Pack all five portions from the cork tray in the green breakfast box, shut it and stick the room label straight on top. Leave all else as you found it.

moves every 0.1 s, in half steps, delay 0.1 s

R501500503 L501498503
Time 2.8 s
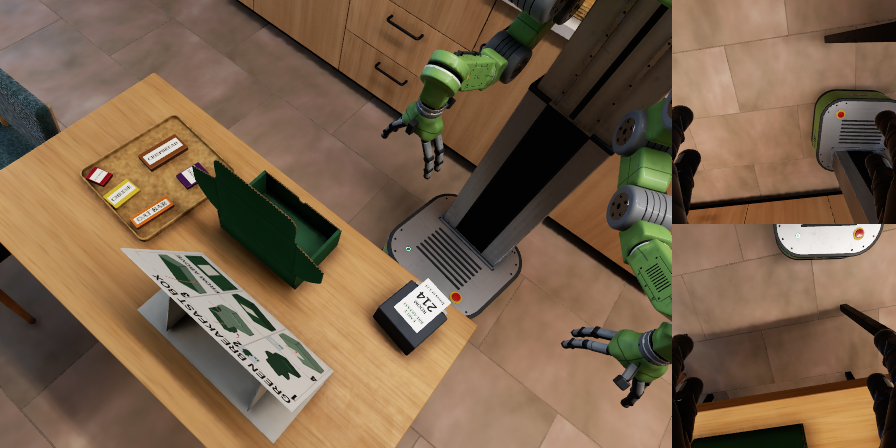C561 R578731428500600500566500424126t518426647i518574647m482574647r482426647e630696477 L666731301500600500434500576126t518574647i518426647m482426647r482574647e683694371

B501498501
B502492504
B504484508
B507476512
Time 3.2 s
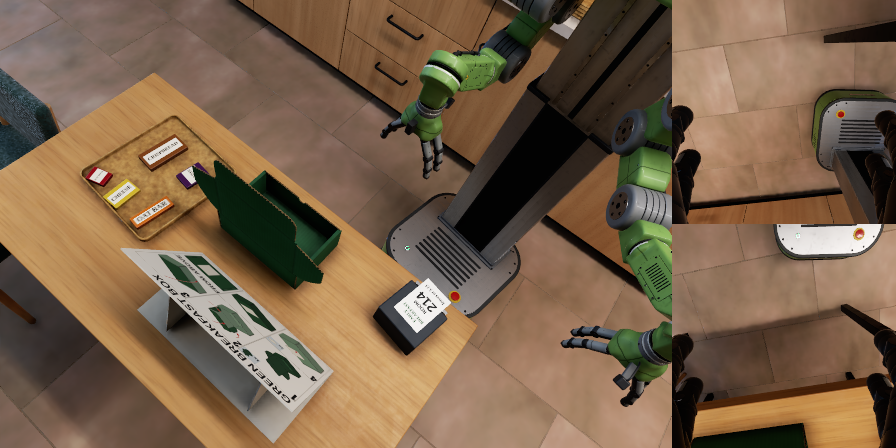C561 R577731428500600500566500425126t518426647i518574647m482574647r482426647e629696477 L666731301500600500434500575126t518574647i518426647m482426647r482574647e683694372

B510469515
B511462518
B513456522
B515450525
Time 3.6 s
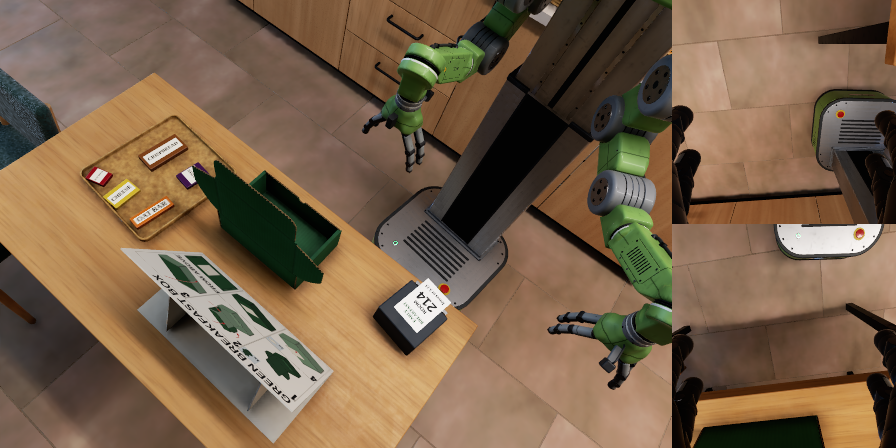C561 R564731432500600500570500428126t518426647i518574647m482574647r482426647e616696483 L660731310500600500430500572126t518574647i518426647m482426647r482574647e674694380

B517445527
B518441529
B519438531
B520435532
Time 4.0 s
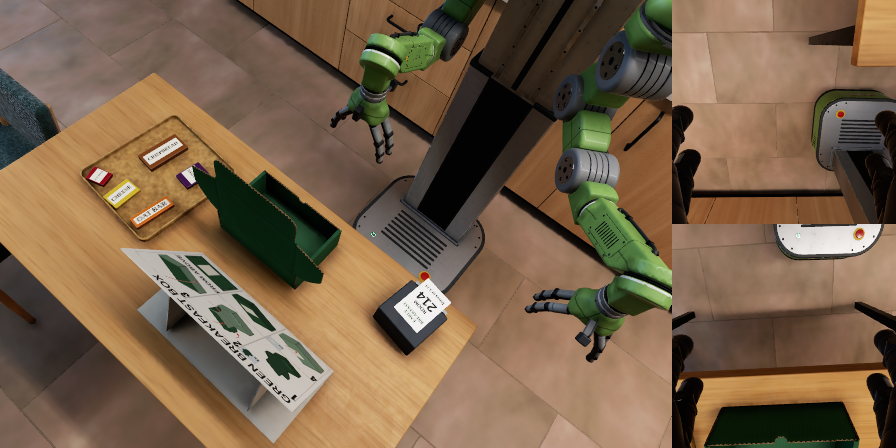C561 R544731436500600500576500435126t518426647i518574647m482574647r482426647e592696491 L650731323500600500424500565126t518574647i518426647m482426647r482574647e659694393

B521433533
B521433533
B521433533
B521435533
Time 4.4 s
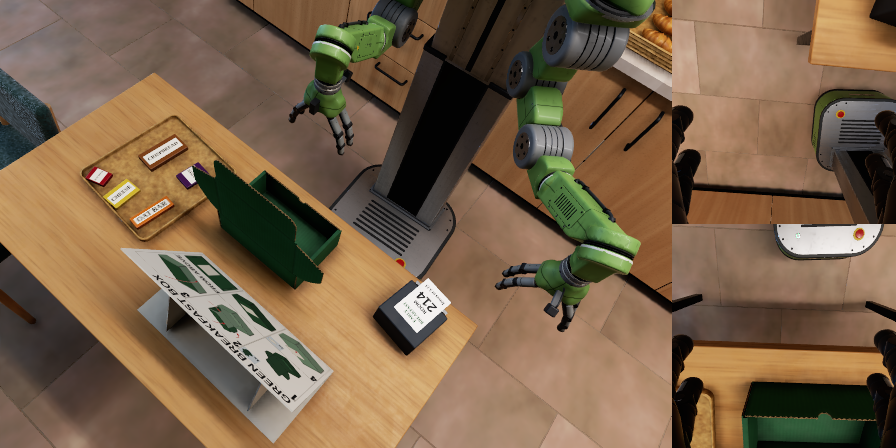C561 R519731439500600500582500443126t518426647i518574647m482574647r482426647e562696498 L635731337500600500418500557126t518574647i518426647m482426647r482574647e638694408

B520437532
B518440530
R503498500 B517444527
B516449525
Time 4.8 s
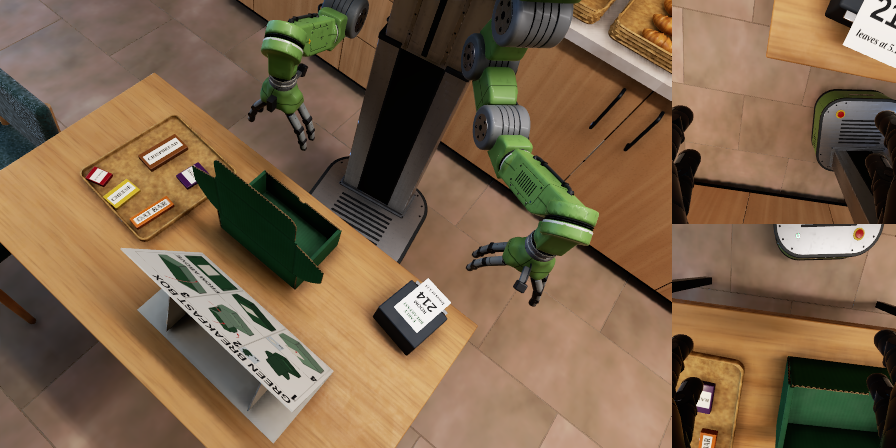C561 R498731439500600500586500450126t518426647i518574647m482574647r482426647e533696502 L623731347500600500414500550126t518574647i518426647m482426647r482574647e617694419

B514454523
B512460520
B510467516
B507475512
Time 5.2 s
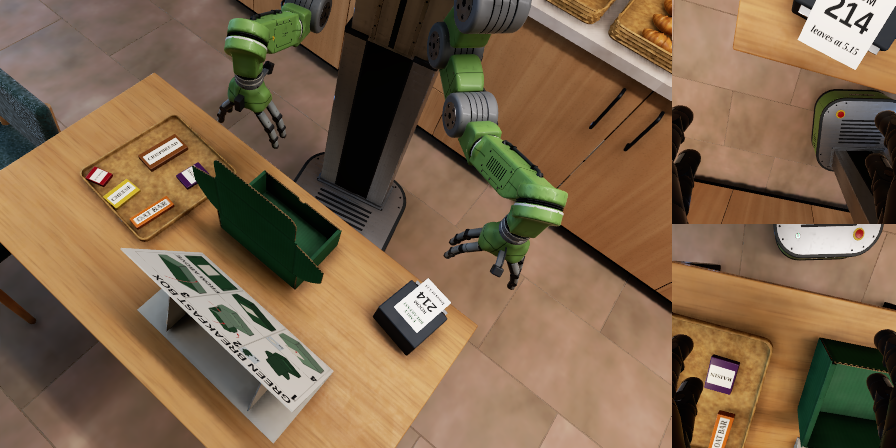C561 R479731438500600500590500457126t518426647i518574647m482574647r482426647e511696503 L610731356500600500410500544126t518574647i518426647m482426647r482574647e601694427

B505482509
B503490505
hold
hold
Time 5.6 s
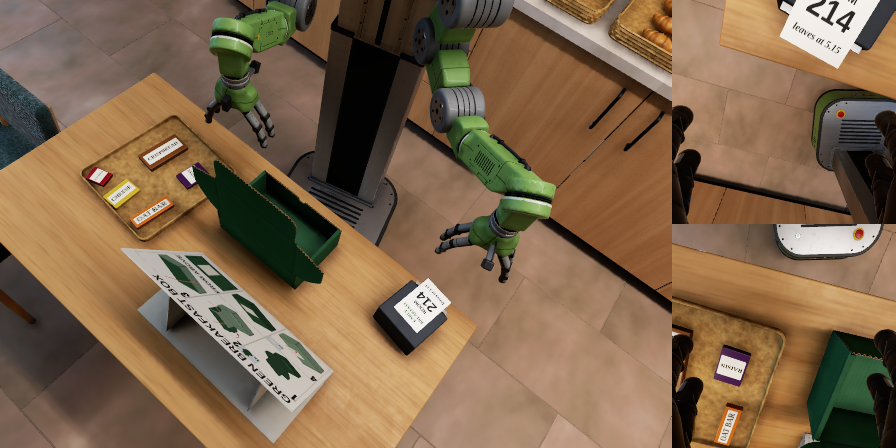C561 R473731437500600500591500459126t518426647i518574647m482574647r482426647e502696503 L607731358500600500409500541126t518574647i518426647m482426647r482574647e594694429

R472510478500508500500t500502500i500499500m500499500r500501500
R438524458500514500500t500507500i500493500m500493500r500507500
R419530460500516500500t500512500i500488500m500488500r500512500
R413530471498518501500t500511500i500489500m500489500r500511500
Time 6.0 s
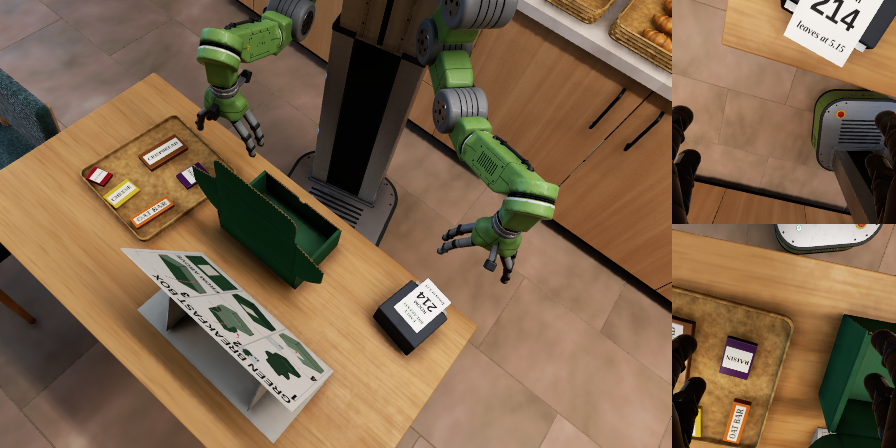C561 R468733432500600500589500454126t518429647i518571647m482571647r482429647e499698497 L608731358500600500409500541126t518574647i518426647m482426647r482574647e594694429

R414526490498518501500t500509499i500490499m500490499r500510499
R421520510498516501500t500506500i500489500m500489500r500511500e475508476
R423518526498516501500t500504500i500489500m500489500r500511500e481498491
R420518536500518503500t500505500i500489500m500489500r500511500e481500494
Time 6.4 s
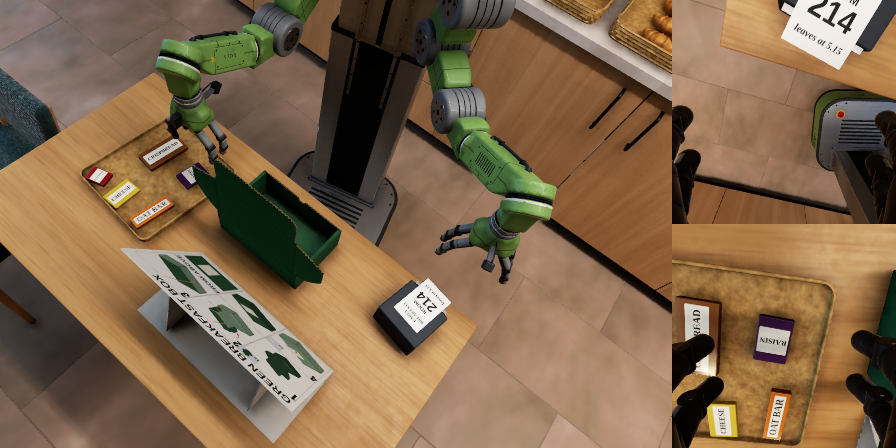C561 R448740430501600500581499442096t518443647i518555647m482555647r482445647e493701488 L607731358500600500409500542126t518574647i518426647m482426647r482574647e594694429

R416518541500518503500t500507500i500496500m500496500r500504500e475506493
R414518542500516503500t500508500i500496500m500496500r500504500e471508491
R414518542500516503500t500503500i500499500m500499500r500501500e467506492
R420518540501516502500t500506500i500483499m500483499r500517499
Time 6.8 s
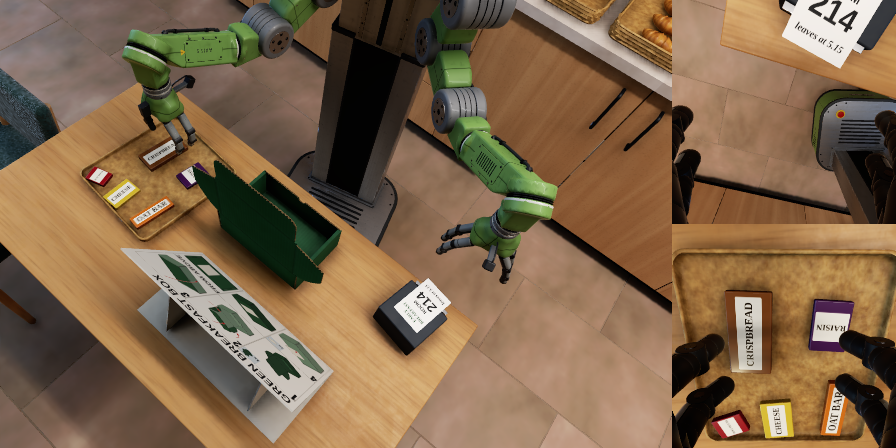C561 R429744438501600500573499432081t518451647i518548647m482548647r482452647e487702486 L607731358500600500409500542126t518574647i518426647m482426647r482574647e594694429

R451510528500510503500t500499500i500498500m500498500r500502500
R484502512500504503500t500501500i500499500m500499500r500501500
Rt500502500i500506500m500506500r500494500
hold
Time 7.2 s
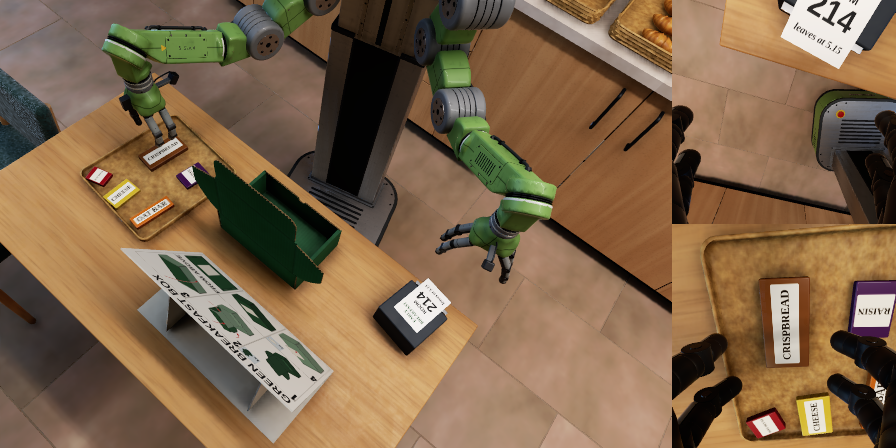C561 R420746443500600500569500427075t518452647i518543647m482543647r482457647e482702485 L607731358500600500409500542126t518574647i518426647m482426647r482574647e594694429

Ri500502500m500502500
hold
R501518502i500501500m500501500r500499500
R501546502
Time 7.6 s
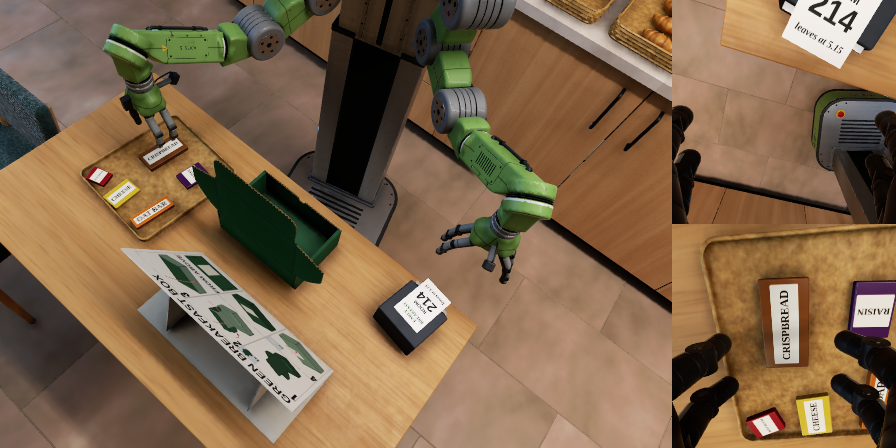C561 R421746442500600500569500427074t518455647i518545647m482545647r482455647e482703485 L607731358500600500409500542126t518574647i518426647m482426647r482574647e594694429

R503566500500498500500
R504570502
R504562502
R503550500
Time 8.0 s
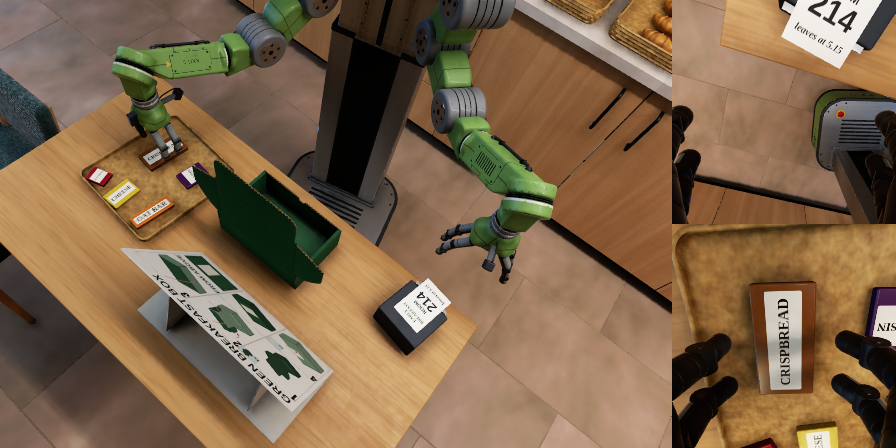C561 R421761442500600501569500428074t518455647i518545647m482545647r482455647e483709486 L607731358500600500409500542126t518574647i518426647m482426647r482574647e594694429

R501538502
R501528502
R501518502
R501508502
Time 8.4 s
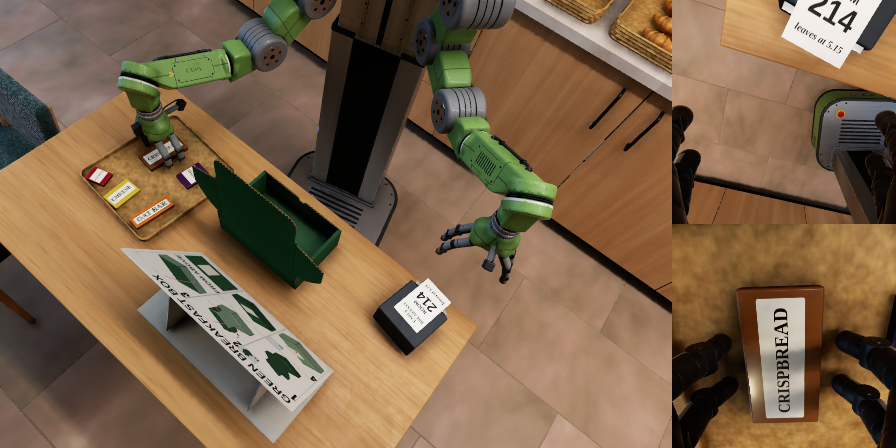C561 R421769442500600501569500428074t518455647i518545647m482545647r482455647e484712486 L607731358500600500409500542126t518574647i518426647m482426647r482574647e594694429

hold
hold
Rt500505500i500495500m500495500r500505500
hold
R501500502500498500500t500505500i500495500m500495500r500505500
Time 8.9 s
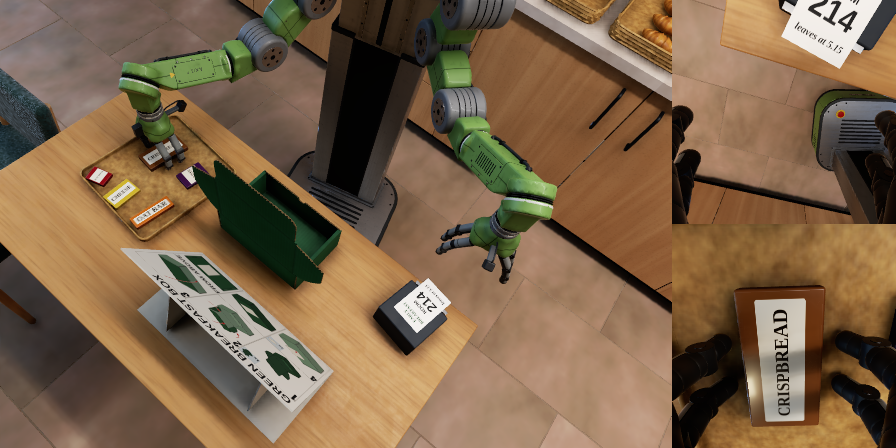C561 R421769442500600500569500428073t518456647i518545647m482545647r482455647e484713486 L607731358500600500409500542126t518574647i518426647m482426647r482574647e594694429

Rt500505500i500495500m500495500r500505500
R500500503t500505500i500495500m500495500r500505500
Rt500505500i500495500m500495500r500505500
Rt500505500i500495500m500495500r500505500
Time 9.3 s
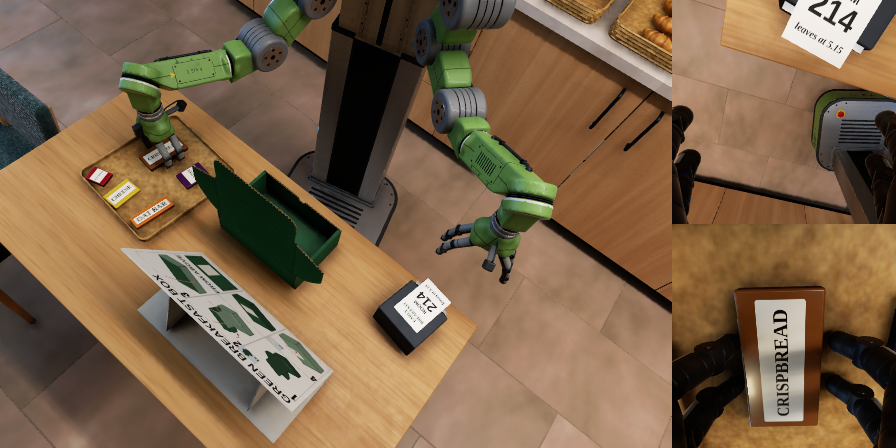C561 R421769442500600500570500428060t518462647i518539647m482539646r482461647e484713486 L607731358500600500409500542126t518574647i518426647m482426647r482574647e594694429

Rt500505500i500495500m500495500r500505500
Rt500500499i500499500m500495500r500505500
Rm500500501r500501500
Rt500505499i500494499m500495499r500505499
Rt500509499i500489498m500490498r500510498
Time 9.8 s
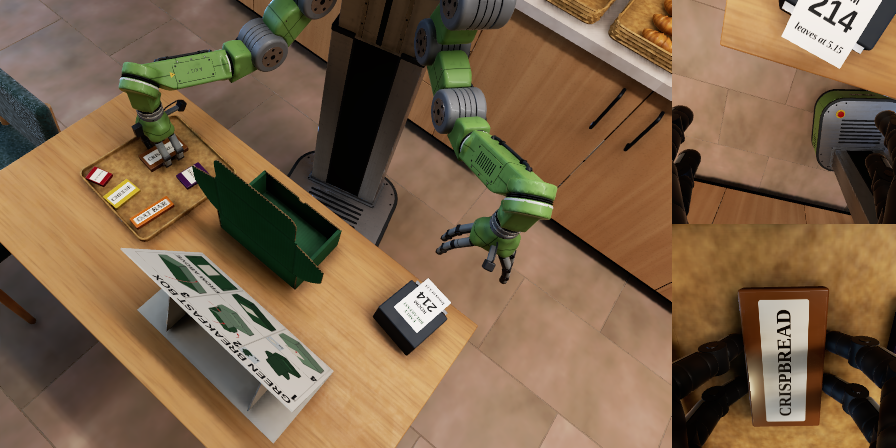C561 R421769442500600500570500428056t518464646i518537647m482536647r482465647e484713486 L607731358500600500409500542126t518574647i518426647m482426647r482574647e594694429

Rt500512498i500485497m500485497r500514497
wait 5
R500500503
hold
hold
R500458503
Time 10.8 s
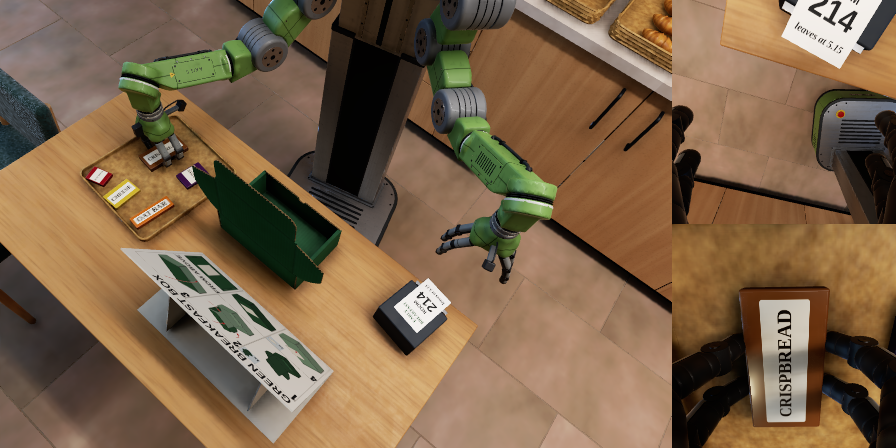C561 R421769442500600500570500428052t518467646i518535646m482535646r482466646e484713486 L607731358500600500409500542126t518574647i518426647m482426647r482574647e594694429

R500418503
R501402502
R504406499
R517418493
